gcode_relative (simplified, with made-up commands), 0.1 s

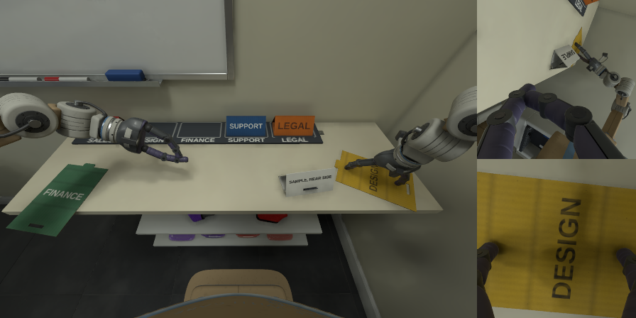R 433 -429 775, 30 -14 -94, -42 -91 0, 126, tips 0 -71 146, 0 74 146. L 437 151 893, 1 -91 -41, 35 -38 86, 0, tips 0 -25 137, 0 -32 156. Base. Head 0 50. Camera 112 1 1239, 64 0 -77, 0 -100 0

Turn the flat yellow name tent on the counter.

T1 G91 G1 X-0.6 Y-0.3 Z0.0 A0.4 B0.3 C-4.0 S112.3
T1 M100 (index) 0.0 -1.2 0.2
T2 G91 G1 X0.0 Y0.0 Z0.0 A0.0 B0.0 C0.0 S0.3
T2 M100 (thumb) 0.0 -1.2 -1.2
